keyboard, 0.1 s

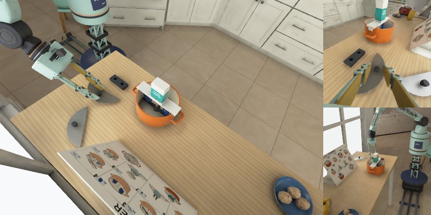R -241 635 436, 69 71 -17, -24 1 -97, 48. Base. Camera 1539, 10 86 50, 99 -12 0

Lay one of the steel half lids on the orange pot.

> d1 f1
